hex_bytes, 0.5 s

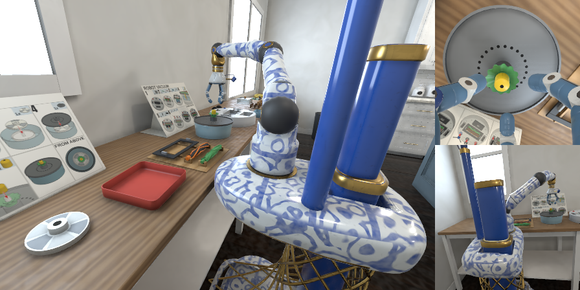R 3 161 1099, 1 100 -1, -39 -1 -92, 52, tips 0 -34 147, 29 17 147, -29 17 147. Base. Camera 360, 1 36 93, 100 -4 0

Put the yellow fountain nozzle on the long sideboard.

7EB7F6811800800800A1D800800800800800800800800800800800800
